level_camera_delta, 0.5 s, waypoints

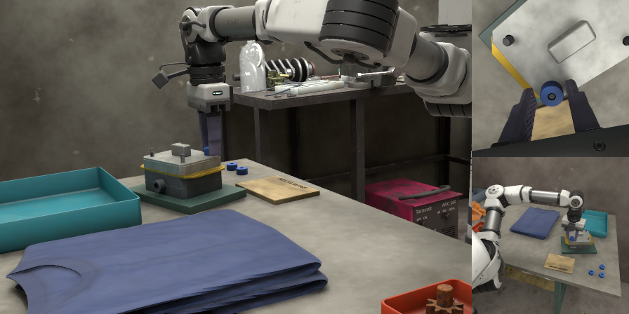R -60 228 1117, -1 100 0, -36 0 93, 34. Base. Camera 328, -1 22 98, 100 6 0

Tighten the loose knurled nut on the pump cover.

R500501500501407500500 B500500500
